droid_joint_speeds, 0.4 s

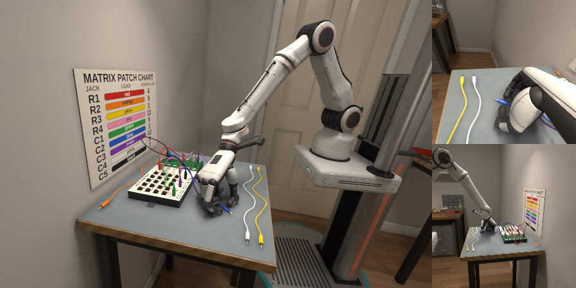R joints -20 34 112 -89 -35 98, 539 338 -2, -25 24 -94, 71 71 -1, 12, tips 24 42 154, 25 89 156, 9 62 105, -14 57 94, -30 55 85. Torso joints 516. Base. Camera 587 861 413, 0 -94 -34, -100 -3 9

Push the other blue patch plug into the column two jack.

[0.00, 0.00, 0.00, 0.00, 0.00, 0.00, 1.00, 0.004, 0.028, -0.008, 0.005, -0.026, -0.010, 0.000, -0.001, -0.007, -0.001, 0.000, -0.006, 0.001, 0.001, -0.005, 0.000, 0.000, 0.000, 0.000]
